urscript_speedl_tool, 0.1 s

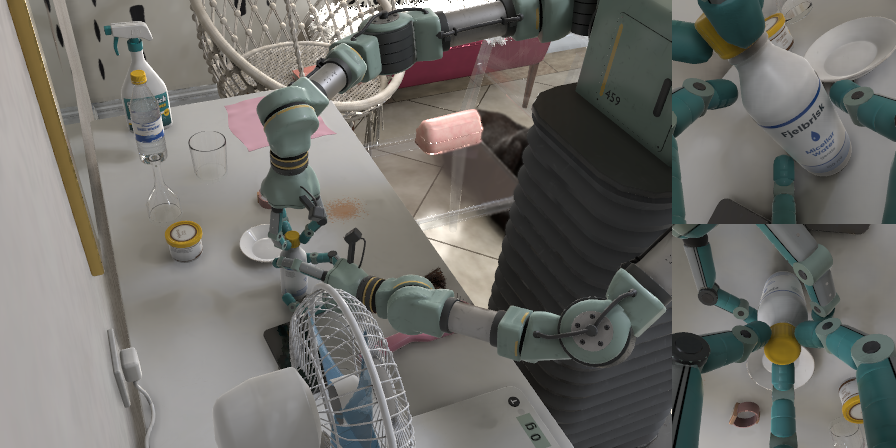R -63 779 866, 0 100 0, -100 0 1, 22, tips 0 -19 146, 16 9 146, -17 9 146. L -64 857 855, -84 22 50, 51 0 86, 73, tips 0 44 147, 39 -22 146, -39 -22 146. Camera 917, 1 65 76, 100 -2 0

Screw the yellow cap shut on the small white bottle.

speedl(in_tool([0.000, 0.000, 0.000, -0.02, 0.01, 0.79]), a=5) # right
rq_move(243) # right
set_thumb([0.000, 0.006, -0.011]) # right
set_index([-0.008, -0.012, -0.009]) # right
set_middle([0.007, -0.002, -0.009]) # right
speedl(in_tool([0.003, 0.004, -0.003, 0.00, 0.00, 0.00]), a=5) # left
rq_move(139) # left
set_thumb([0.000, -0.014, 0.000]) # left
set_index([-0.010, 0.009, 0.000]) # left
set_middle([0.009, 0.005, 0.000]) # left
